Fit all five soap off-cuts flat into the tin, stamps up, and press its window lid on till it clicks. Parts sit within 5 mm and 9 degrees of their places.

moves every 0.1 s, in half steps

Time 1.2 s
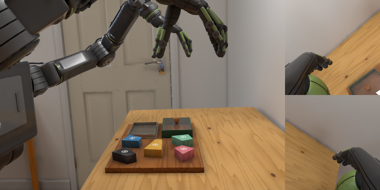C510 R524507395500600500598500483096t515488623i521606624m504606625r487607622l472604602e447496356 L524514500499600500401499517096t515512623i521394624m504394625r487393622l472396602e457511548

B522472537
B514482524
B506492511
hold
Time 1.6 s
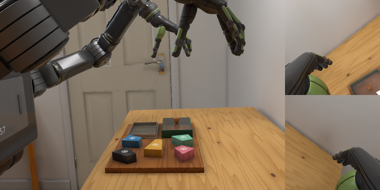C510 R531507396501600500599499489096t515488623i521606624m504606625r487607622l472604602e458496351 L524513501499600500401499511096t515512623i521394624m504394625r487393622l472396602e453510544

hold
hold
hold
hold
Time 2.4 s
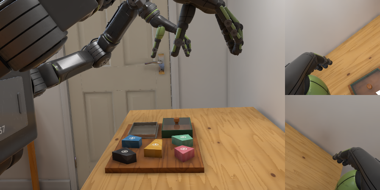C510 R530506397501600500599499489096t515488623i521606624m504606625r487607622l472604602e458496351 L524514502499600499401499511096t515512623i521394624m504394625r487393622l472396602e453510544

hold
Lr500501500
Li501500500m501500500r500518501l500505503
L497498497i502500500r500547490l503533506
Lm502500500r502563461l507560489
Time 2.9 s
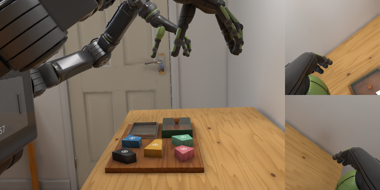C510 R530507397501600500599499489096t515488623i521606624m504606625r487607622l472604602e458496351 L524514502499600499401499511096t515512623i522395624m505394625r487413622l472404607e453510544

Li502500500r503546449l507559461
Lr502521459l503532455
hold
Lr500501496l500498489
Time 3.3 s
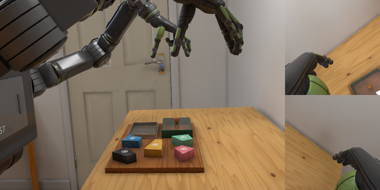C510 R530507397501600500599499489096t515488623i521606624m504606625r487607622l472604602e458496351 L524514502499600499401499511096t515512623i524395624m506394625r490460571l478461565e453510544

R497498495 L497498497t500496501i500506501m500505500r500500495l501500494
R496498484 L491506489t500488501i500515501m500512500
R493498471 L481516478500502500500t500489501i500514501m500512500
R491498452 L467530462500504500500t500487500i500511500m500512500
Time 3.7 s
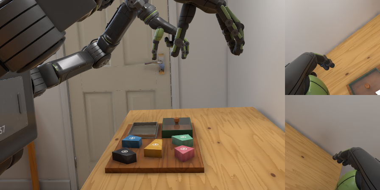C510 R530507394501600500599499489096t515488623i521606624m504606625r487607622l472604602e458496349 L522516500499600499401499512082t515502624i524408626m506404625r490460567l479461559e453511545

R489498435 L454542448500506500500t500494500i500504500m500505500
R488498416 L443554435501506498500t500494500i500504500m500505500
R487498405 L437562427501508498500t500496500i500501500m500501500
R486498401 L434566424500508500500t500485500i500506500m500506500r500499498l500499499
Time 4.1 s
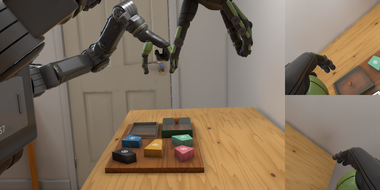C510 R528506377501600500599499488096t515488623i521606624m504606625r487607622l472604602e453499338 L511527487500600500401500516068t515495624i524413626m506410625r490460567l479461559e451516547

R488500401 L432568423499508502500t500495500i500502500m500503500r500499499l500499500
R489500414 L434568424500508500500t500485499i499508500m500509499r500499498l500500499e510508492
R490498431 L434568424500510500500t500506500i500498500m501500500r500500501l500501501
R491498452 L435572426500510500500m500499500
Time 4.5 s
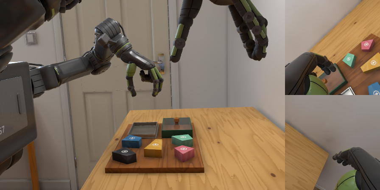C510 R526507358501600500599499489096t515488623i521606624m504606625r487607622l472604602e447501328 L496543470500600500403500522050t515483624i523418626m506417625r490460565l479461559e453519546

R494498469 L441576434499508502500l500500501
R496498484 L460578456499506502500
L479574480500506500500
L491556493
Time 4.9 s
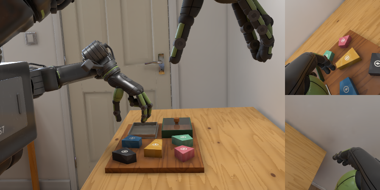C510 R525507354501600500599499489096t515488623i521606624m504606625r487607622l472604602e446502326 L488559460500600501404500527063t515492624i524414626m506414625r490460566l478461560e458524543

L498536499500502500500
L500516500
hold
L498498501
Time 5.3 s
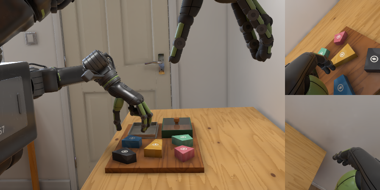C510 R525507354501600500599499488096t515488623i521606624m504606625r487607622l472604602e446502326 L488565460500600501404500528063t515492624i524414626m506414625r490460566l478461560e458527543

hold
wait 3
R496496501 L498496499
hold
hold
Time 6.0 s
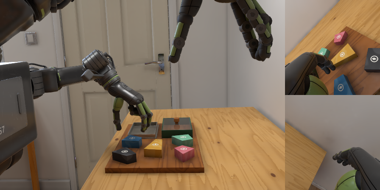C510 R525506354501600500599499488096t515488623i521606624m504606625r487607622l472604602e446502326 L488564460500600501404500528063t515492624i524414626m506414625r490460566l478461560e458527543

hold
L498508501
L499520502
L501526502e496510505
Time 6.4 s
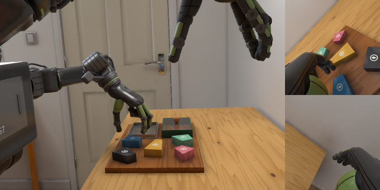C510 R525506354501600500599499488096t515488623i521606624m504606625r487607622l472604602e446502326 L488567460500600501404500528063t515492624i524414626m506414625r490460566l478461560e458528543

L501528502e495506505
L499524502
L498520501
L498512499
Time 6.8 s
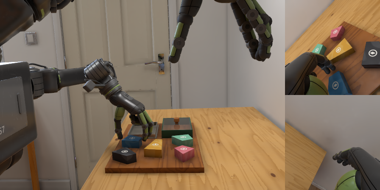C510 R525506354501600500599499488096t515488623i521606624m504606625r487607622l472604602e446502326 L488572461500600501404500528063t515492624i524414626m506414625r490460566l478461560e457530544

L498508499
L498504499
hold
hold
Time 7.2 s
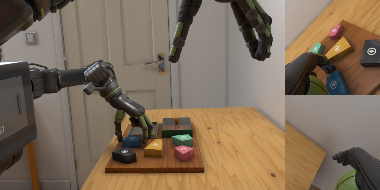C510 R525506354501600500599499488096t515488623i521606624m504606625r487607622l472604602e446502326 L488574460500600501404500528063t515492624i524414626m506414625r490460566l478461560e457531544

hold
Lt500488500i500511500m500512500
hold
Lt500494500i500506500m500507500
Lt500496499m500500499r500500499
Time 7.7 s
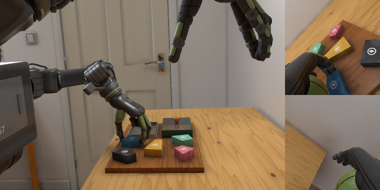C510 R525506354501600500599499488096t515488623i521606624m504606625r487607622l472604602e446502326 L488574460500600501404500528049t515486625i524422626m506422626r490460566l478461560e457531544

Lt500490499i500501499m500502499r500500497l501500497
Lt501486498i499504499m500504499
L498488499t501488499i499505499m500506499r500500497
L498472499t501488498i499508499m500508498r500500497l501500497
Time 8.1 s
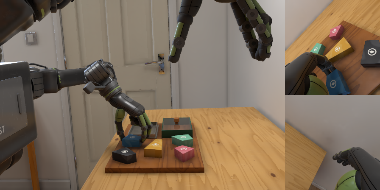C510 R525506354501600500599499488096t515488623i521606624m504606625r487607622l472604602e446502326 L488572460500600501404500528047t515483624i523421625m506421625r490460563l479461557e457530544

L500454506500488500500r500500497
L503440518499470502500t500488498r500500497
L511442536499448502500m500507499r500500497l500500498
L520464562500428500500
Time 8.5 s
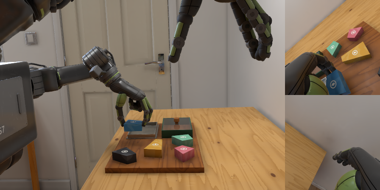C510 R525506354501600500599499488096t515488623i521606624m504606625r487607622l472604602e446502326 L490561466499600500400499500047t515484624i523422625m506422625r490460560l479461554e458525542

L525484582500416500500e495480503
L527494589502414501500r500499498l500499498e490466506
L529496589502414501500e487450503
R498498499 L530498587502414499500e488446499
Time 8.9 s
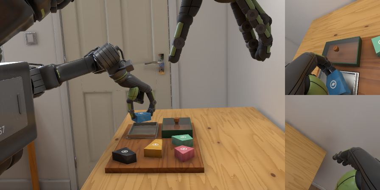C510 R525506354501600500599499488096t515488623i521606624m504606625r487607622l472604602e446502326 L496560485498600500420499440047t515484624i523422625m506422625r490459557l479460552e456518543

L528498587502414499500r499499499l500499499e488446497
L527500589502414501500e490446493
L524508577502420501500e495454488
L517520557502432499500r500498499l500499500e505466483
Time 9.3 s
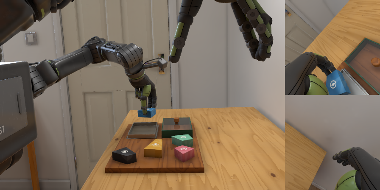C510 R525506354501600500599499488096t515488623i521606624m504606625r487607622l472604602e446502326 L502562502498600500469499405047t515484624i523422625m506422625r490459557l478459551e454507542

L509528534502452499500e509476482
L505528514502472499500e513488483
L499522502500486500500e511500489
L498510499500494500500
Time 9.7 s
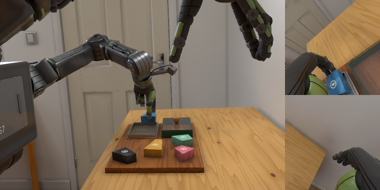C510 R525506354501600500599499488096t515488623i521606624m504606625r487607622l472604602e446502326 L503567505498600501488500401047t515484624i523422625m506422625r490457556l478458551e456504539

hold
hold
hold
L496500499500502500500
L496504499
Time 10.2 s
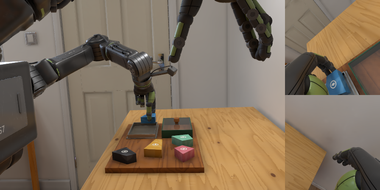C510 R525506354501600500599499488096t515488623i521606624m504606625r487607622l472604602e446502326 L503568505498600501489501401047t515484624i523422625m506422625r490457556l478458551e456504539

L496508499499502502500
L497508497499502502500
L499508498
L498508499
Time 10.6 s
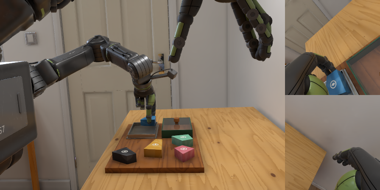C510 R525506354501600500599499488096t515488623i521606624m504606625r487607622l472604602e446502326 L503570505497600501487500401047t515484624i523422625m506422625r490457556l478458551e457505539

L498508501
L499508502
L501508502
L501508502
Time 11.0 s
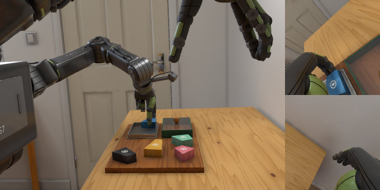C510 R525506354501600500599499488096t515488623i521606624m504606625r487607622l472604602e446502326 L503573506497600501487500401047t515484624i523422625m506422625r490457556l478458551e457506539

L500508500
hold
hold
L498500499
Lt500489499i500505500m500505499
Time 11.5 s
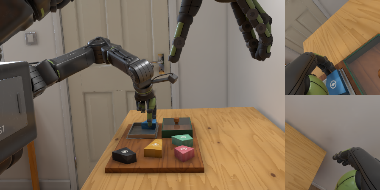C510 R525506354501600500599499488096t515488623i521606624m504606625r487607622l472604602e446502326 L503574506498600501487501401047t515484624i523422625m506422625r490457556l478458551e457507539

Lt500496500i500502500m500502500
Lt500501500i500499500m500499500
Lt500503500i500497500m500497500
Lt500504500i500495500m500495500
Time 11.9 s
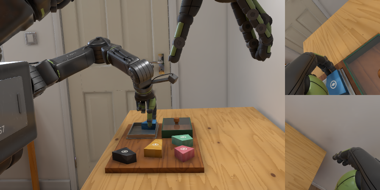C510 R525506354501600500599499488096t515488623i521606624m504606625r487607622l472604602e446502326 L503574506497600501488500401051t515487624i524420625m506420625r490457556l478458551e457507539

Lt500512500i500488500m500488500r500502504l500500502
Lt500510500i500491500m500491500r500501504l501502505
Lt500507500r500503504l500501503
Lr500501505l501502505
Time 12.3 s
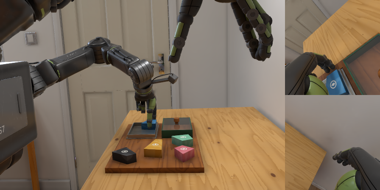C510 R525506354501600500599499488096t515488623i521606624m504606625r487607622l472604602e446502326 L503574506497600501488500401071t515496625i524410625m506410625r490459560l478460555e457507539

Lr500501505
Ll501501504
L498494499
L498490499r500500502
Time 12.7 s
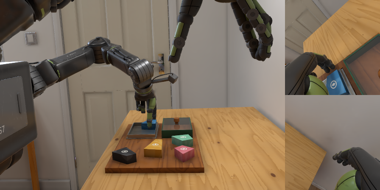C510 R525506354501600500599499488096t515488623i521606624m504606625r487607622l472604602e446502326 L503573506497600501487500401071t515497625i524410625m506410625r490460565l479461559e457507539

L498480499500502500500r500500501
L497468497500504500500
L494456486500520500500
L490450470500540500500
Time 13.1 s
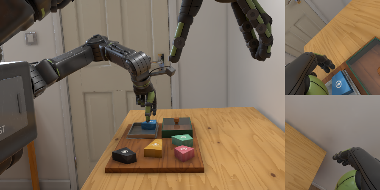C510 R525506354501600500599499488096t515488623i521606624m504606625r487607622l472604602e446502326 L503566504497600501477500403071t515497625i524410625m506410625r490460566l479461559e456505540

L483462448500558500500e488476499
L480482430499570502500e495482495
L478494421499578502500e500492494
L478498421500580500500e498496499
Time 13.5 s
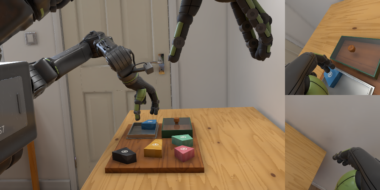C510 R525506354501600500599499488096t515488623i521606624m504606625r487607622l472604602e446502326 L499563491497600502436499423071t515497625i524410625m506410625r490460566l479461559e454501540

L476498423500578500500e498496499
L476498423498578501500e498500501
L478498421498578501500e499504502
L478498423498578501500e499504502
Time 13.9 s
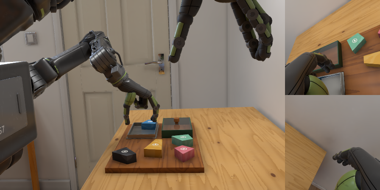C510 R525506354501600500599499488096t515488623i521606624m504606625r487607622l472604602e446502326 L494563471498600503402499480071t515497625i524410625m506410625r490460566l479461559e454501539

L478498423498578501500
L478500423498578499500
L478500421496578499500
L478498421496578501500
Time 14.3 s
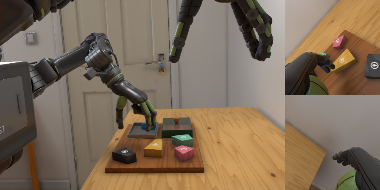C510 R525506354501600500599499488096t515488623i521606624m504606625r487607622l472604602e446502326 L490563454499600502407499538071t515497625i524410625m506410625r490460566l479461559e456502539

L478498423498578501500e516504486
L478498423498576501500e523502477
L481500433496568501500e523506475
L485500442496554501500
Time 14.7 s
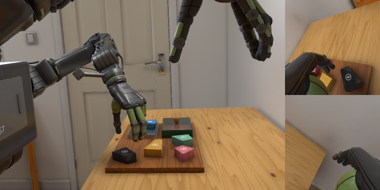C510 R525506354501600500599499488096t515488623i521606624m504606625r487607622l472604602e446502326 L486563439500600501440499580071t515497625i524410625m506410625r490460566l479461559e460503534

L488504459498536501500
L492506475498520501500
L495504488498510501500
hold
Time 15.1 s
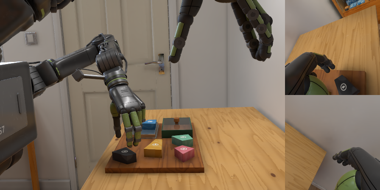C510 R525506354501600500599499488096t515488623i521606624m504606625r487607622l472604602e446502326 L484564434499600500452500588071t515497625i524410625m506410625r490460566l479461559e464505530

hold
L499500502500498500500
hold
hold
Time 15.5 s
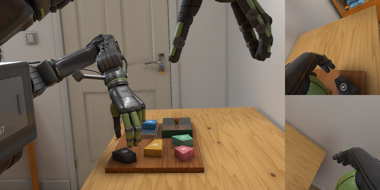C510 R525506354501600500599499488096t515488623i521606624m504606625r487607622l472604602e446502326 L484564434499600500451500587071t515497625i524410625m506410625r490460566l479461559e464505531

L498510501
L499520502
L501526502
L501528502
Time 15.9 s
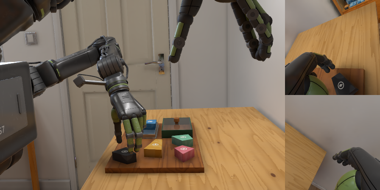C510 R525506354501600500599499488096t515488623i521606624m504606625r487607622l472604602e446502326 L485569434499600500451500587071t515497625i524410625m506410625r490460566l479461559e465507530

L498526499
L498520499
L498514501
L498508501
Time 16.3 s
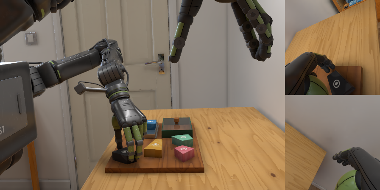C510 R525506354501600500599499488096t515488623i521606624m504606625r487607622l472604602e446502326 L485573434499600500451500587071t515497625i524410625m506410625r490460566l479461559e466509530

L498504501
hold
L500498500
hold
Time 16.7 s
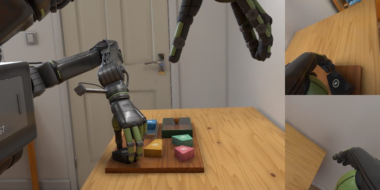C510 R525506354501600500599499488096t515488623i521606624m504606625r487607622l472604602e446502326 L485574434499600500451500587071t515497625i524410625m506410625r490460566l479461559e466510530

Lt500495500i500506500m500506500
Lt500489500i500512500m500512500
Lt500489500i500512500
Lt500491500i500505500m500505500
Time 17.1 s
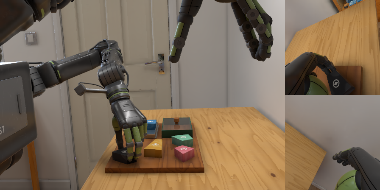C510 R525506354501600500599499488096t515488623i521606624m504606625r487607622l472604602e446502326 L485574434499600500451500587055t515490625i524420625m506420625r490460566l479461559e466510530

Lt500499500i500501500m501500500
Lt500494500i500502500m500502500r500500499l500500499
Lt501490499i499505500m500505499r500500497l500500497
Lt501487499i499506500m499507499
L498496501t501487498i499507499m500508498r500500497
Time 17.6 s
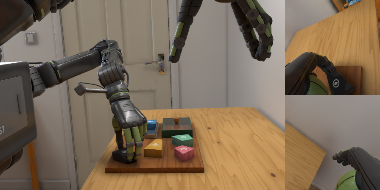C510 R525506354501600500599499488096t515488623i521606624m504606625r487607622l472604602e446502326 L485574434499600500451500587054t515489625i523420626m506419625r490460563l479461557e466510530

L498484501t501487499i500508499r500500497l501499498
L498468501l501499498
L501448511502506501500t501486499r500500497l501499498e485474508
L506438524502512501500e475478522
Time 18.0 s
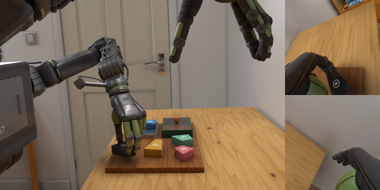C510 R525506354501600500599499488096t515488623i521606624m504606625r487607622l472604602e446502326 L485569434499600500452500588053t515489624i524421625m507420625r490460561l479460555e464507531

L516450554500520500500m499507499r500499497l500500498e462504548
L526472586500528500500e453532564
L532488602500532500500e450544567
L531496604500532500500r500499498l500499498e456542552
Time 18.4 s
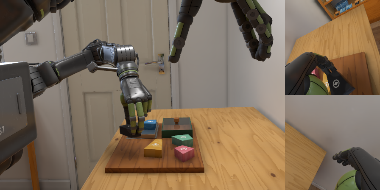C510 R525506354501600500599499488096t515488623i521606624m504606625r487607622l472604602e446502326 L490560451499600500470500595053t515489624i524421625m506420625r490459558l479460553e455511543

L532498602500532500500e462536541
L532498600500532500500e469530531
L530500600502532501500m500507499r499499499e478524521
L530504595502532501500e486518513
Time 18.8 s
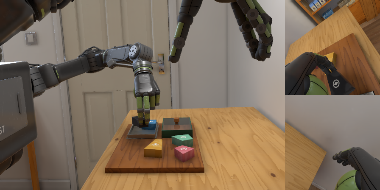C510 R525506354501600500599499488096t515488623i521606624m504606625r487607622l472604602e446502326 L497560473499600500493500600053t515489624i524421625m506420625r490458556l478459551e447518551

L524516577500528500500e496516505
L517528552501522498500e502512501
L508530525502514499500
L500524506
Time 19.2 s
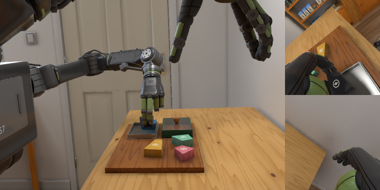C510 R525506354501600500599499488096t515488623i521606624m504606625r487607622l472604602e446502326 L502566486499600499509501600053t515489624i524421625m506420625r490458556l478459551e446521552

L499512498502502501500
hold
hold
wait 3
L497498497
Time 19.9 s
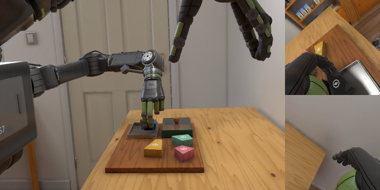C510 R525506354501600500599499488096t515488623i521606624m504606625r487607622l472604602e446502326 L502568485498600500510500599053t515489624i524421625m506420625r490458556l478459551e447522551

hold
hold
hold
L499498498
L499502496499500498500
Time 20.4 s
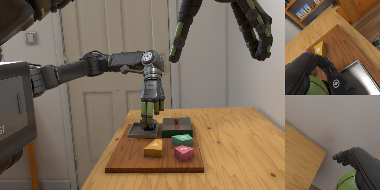C510 R525506354501600500599499488096t515488623i521606624m504606625r487607622l472604602e446502326 L502568485499600500510500599053t515489624i524421625m506420625r490458556l478459551e447522551

L502506494
L500508494
L499508496500498500500
L499508498
